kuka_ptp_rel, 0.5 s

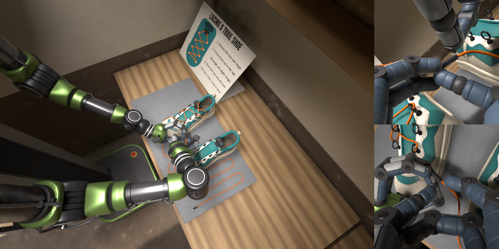R joints 19 -6 97 69 -109 50, 452 -157 132, 35 53 -77, 44 -82 -37, 0, tips 0 -8 145, 12 18 147, -12 -21 97. L joints -42 -6 72 101 -13 -60, 483 -123 113, 88 -45 14, -22 -65 -73, 0, tips 0 5 128, 12 -3 131, -12 -2 130. Torso joints 743. Base. Camera 356 -367 800, 19 36 -91, 88 -47 0

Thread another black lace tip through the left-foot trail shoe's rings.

R: PTP_REL {A1 -0.74, A2 0.63, A3 -0.92, A4 0.02, A5 -0.09, A6 0.29}
L: PTP_REL {A1 -0.16, A2 -0.30, A3 0.48, A4 1.33, A5 1.42, A6 -0.45}
